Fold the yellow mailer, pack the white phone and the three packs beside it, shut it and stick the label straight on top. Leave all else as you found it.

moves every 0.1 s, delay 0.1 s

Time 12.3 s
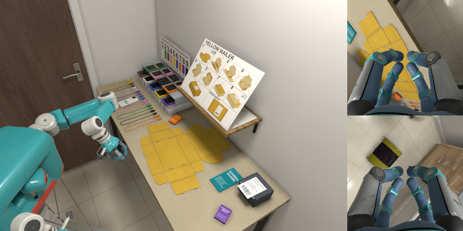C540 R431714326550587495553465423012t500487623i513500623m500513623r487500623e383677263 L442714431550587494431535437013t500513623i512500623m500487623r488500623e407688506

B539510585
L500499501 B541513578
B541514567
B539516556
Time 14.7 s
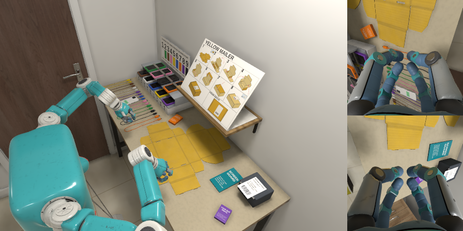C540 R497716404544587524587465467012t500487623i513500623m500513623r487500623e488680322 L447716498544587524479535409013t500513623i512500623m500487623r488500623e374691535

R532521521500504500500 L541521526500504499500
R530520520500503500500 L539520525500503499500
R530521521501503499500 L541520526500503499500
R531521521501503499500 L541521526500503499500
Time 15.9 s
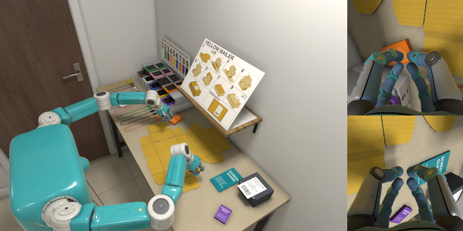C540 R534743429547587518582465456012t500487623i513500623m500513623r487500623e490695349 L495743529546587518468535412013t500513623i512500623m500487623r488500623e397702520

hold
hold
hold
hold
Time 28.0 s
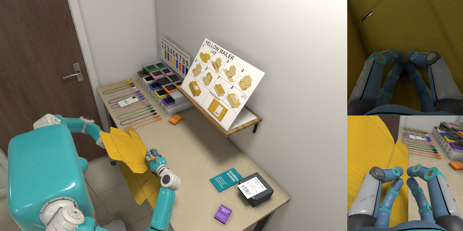C540 R471725439449514585575556536012t500487623i513500623m500513623r486500624e474743330 L453755451583549474446562443014t500513624i512500623m500486624r492500622e362748518

Lm500502499
Rr499500500 Lr459500503
Lm500502498r460500503
Rr501500500 Lm500501499
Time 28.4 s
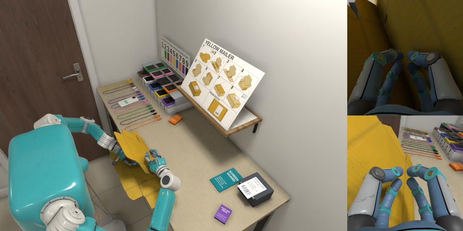C540 R471725439449514585575556536012t500487623i513500623m500513623r484500624e474743330 L454755452584548474446562443014t500513624i512500623m500486624r486500625e362748518

R503501502 Lr461500503
Rr501500500 Lr462500503
hold
Rr501500499 Lr463500503
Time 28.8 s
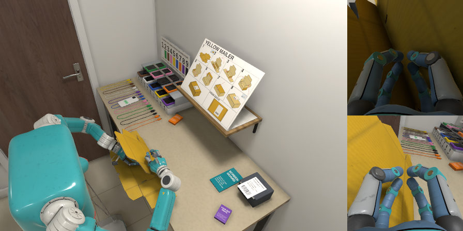C540 R471726440449514585574556536012t500487623i513500623m500513623r486500624e474743331 L454755452584548474446563443013t500513624i512500623m500487623r486500625e362748518

hold
Lr464500503
hold
Lr465500503
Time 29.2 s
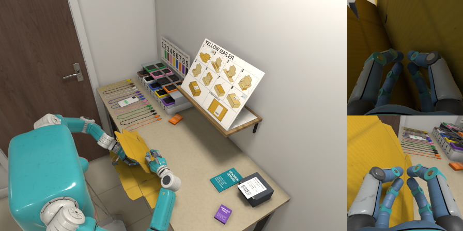C540 R471726440449514585574556536012t500487623i513500623m500513623r487500623e474743331 L454755452584549474446563443013t500513624i512500623m500487623r486500624e362748518

hold
R501500502499500501500 Lr465500504
R509497507496501506500 Lr465500504
R519494512493502511500r500500501
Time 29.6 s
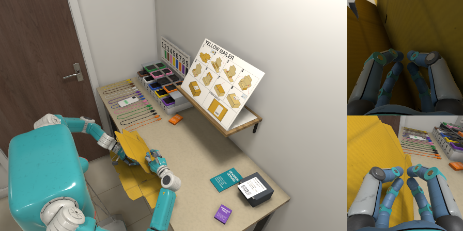C540 R472726440449514585574558535012t500487623i513500623m500513623r487500623e475742332 L454755452584549474446563443013t500513624i512500623m500487623r486500623e362748518

R524492515492503515500 Lr466500504
R525492515491503516500 Lr466500505
R524493515491503515500
R523496515491503515500
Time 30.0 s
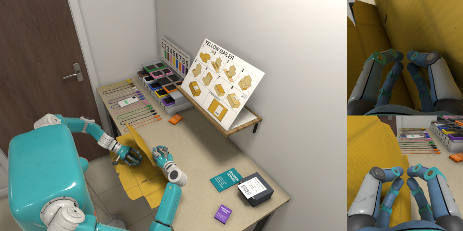C540 R481723446449514585561576524012t500487623i513500623m500513623r487500624e479736339 L454755452584549474446563443013t500513624i512500623m500487623r486500624e362748518

R522500514491502515500 Lr467500504
R522501514491502515500 Lr468500504
R522502514491503515500
R522502514491504515500 Lr468500505
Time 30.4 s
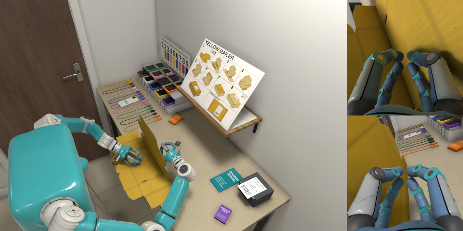C540 R491722452449514585542590511012t500487623i513500623m500513623r487500624e481731347 L454755452584549474446563443013t500513624i512500623m500487623r486500624e362748518

R521505513492505515500r500500499 Lr468500505
R520507513493506514500
R520510512493508514500 Lr469500505
R519510512493509514500
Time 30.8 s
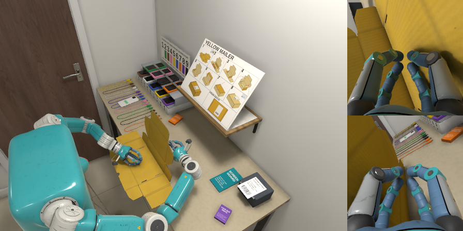C540 R499725457452513587523597498012t500487623i513500623m500513623r488500623e482728354 L454755452584549474446563443013t500513624i512500623m500487623r486500624e362748518

R520511512493510514500
R519511512493510514500 Lr470500505
R518514511494510514500
R517516510495509513500
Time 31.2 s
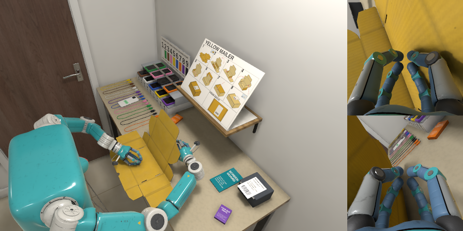C540 R507730462462513592501599486012t500487623i513500623m500513623r487500623e481727358 L454755452584549474446563443013t500513624i512500623m500487623r487500624e362748518

R516519510495509514500
R515519510495510514500 Lr470500505
R514519509495510514500
R514519509496510514500 Lr470500505
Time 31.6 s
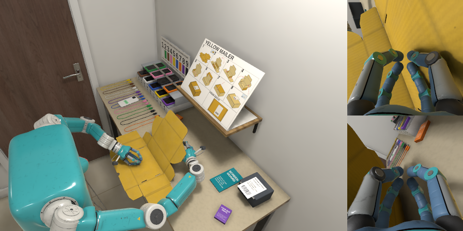C540 R514738466472513595478596480012t500487623i513500623m500513623r487500623e479727363 L454755452584549475446563443013t500513624i512500623m500487623r487500624e362748518

R509512506497506509500
R504504503
Lr470500505
hold
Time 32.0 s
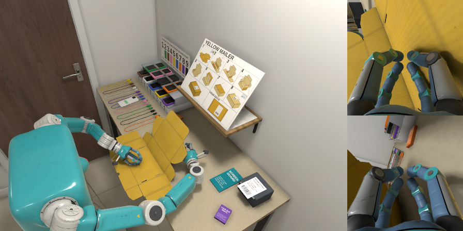C540 R517742467478514596466592479012t500487623i513500623m500513623r487500623e479727365 L454755452584549475446563443013t500513624i512500623m500487623r487500624e362748518

Lr471500505
hold
R504502493 L499505504498500504500
R512505476500500499500 L494496505497500509500
R516507467500500497500 L492491505491497515500r472500505
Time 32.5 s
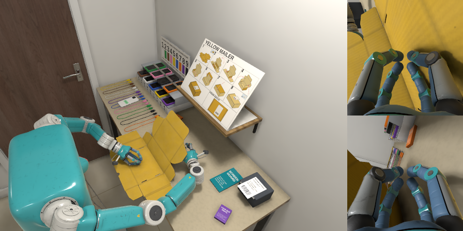C540 R519743465478514596467592479012t500487623i513500623m500513623r487500623e479728362 L454755452582551474444560443013t500513624i512500623m500487623r484500625e363745519

R512504472500500494500 L496492504480490520500r478500503
R507501480500500492500 L501496504471484523500r486500502
R506501484499500491500 L503499505466481524500r491500501
R506502484499500491500 L503501504465480525500r495500501
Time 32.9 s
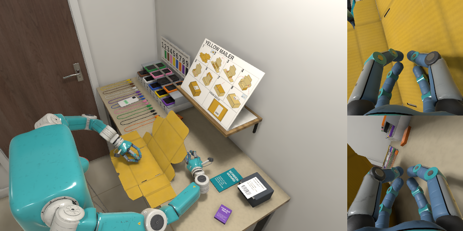C540 R524745454479516596475595479012t500487623i513500623m500513623r487500623e481729354 L453752455571563468444522420013t500513624i512500623m500487623r472500627e367745519

R505501485500499491500 L504501503465480525500r498500501e502514487
R505502484499499490500 L504500503467482524500r501500501e503513487
R503503483499497488500 L505500504471486523500r503500500e503509490
R499505481498494484500 L507500505479495518500r506500499e508500495
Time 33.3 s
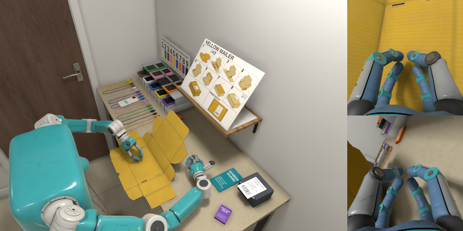C540 R526747448481521596490597477012t500487623i513500623m500513623r487500623e482730349 L455752457558566453470463412013t500513624i512500623m500487623r473500628e368749514

R495507478496490478500 L508501507491509512500r511500497e514491502
R491510476494487473500 L509501508499518506500r511500496
R489510477495485472500 L509501508503521503500r509500497
R487508482497483472500 L507504506503518502500r505500498
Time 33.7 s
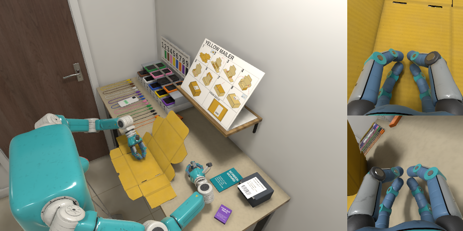C540 R524751438475533591526593473012t500487623i513500623m500513623r487500623e483729341 L459754459539568438466448421013t500513624i512500623m500487623r483500625e375744516

R486506490499482472500 L504506504502511501500
R485505498501481474500 L501508501
R483503501502479475500 L499508500501501500500
R479502502502482479500 L499508500
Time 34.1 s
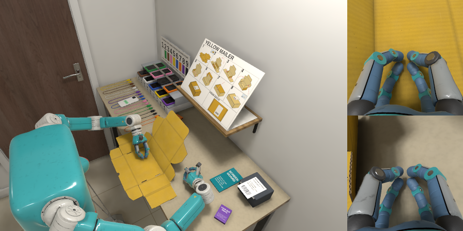C540 R518754434467545583566574486012t500487623i513500623m500513623r487500623e483728340 L460756460529570435456450426012t500513624i512500623m500488623r488500623e378742515

R473501500501489487500 L499508500
R469498494500493494500 L499508499500500501500m500496502r496500502
R467492487500494498500 Lr494500503
R467488485500493500500 Lm500493503r493500503
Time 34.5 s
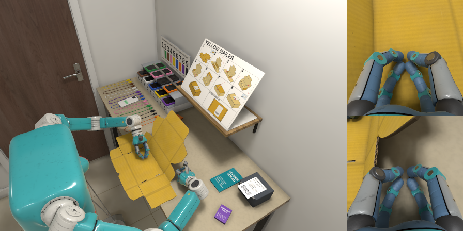C540 R506754433462550578579561499012t500487623i513500623m500513623r487500623e482730332 L460757461529570435455450426008t500513624i512500623m500491621r492500621e378742515

R465489490500491501500 Lm500492504r492500504
R464490498500493501500 Lm500491504r491500504
R463493506500499500500 Lm500491505r490500505
R468497513500508500500t500499500 Lm500490505r489500505
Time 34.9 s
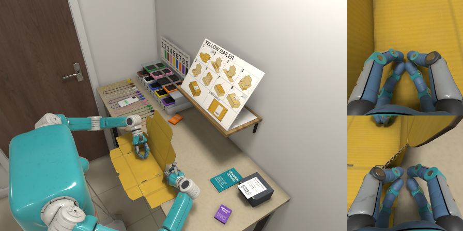C540 R491750430455550574579561507011t500488623i513500623m500513623r487500623e480731326 L460757461529570435455450426008t500513624i512500623m500491621r491500621e378742515

R475502518500517500500t500497501 Lm500489505r488500505
R481505520500523500500i501500501 Lm500488505r487500505
R485505521501525500500t500499500i505500503 Lm500487506r487500506
R489504519501522500500i506500503 Lm500486506r486500506
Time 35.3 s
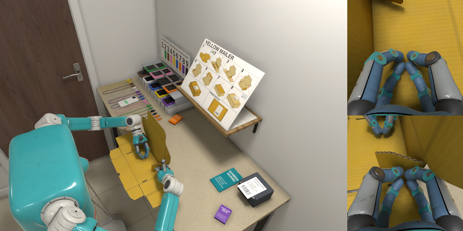C540 R482752437476551583578561485012t500487623i510500622m500513623r487500623e479732322 L460757461529570435455450426009t500513624i512500623m500491621r491500621e378742515

R495502510501513501500i503500501 Lm500485506r485500506
Ri501500500 Lm500484506r484500506
Lm500483506r483500506
Ri499500500 Lr482500506
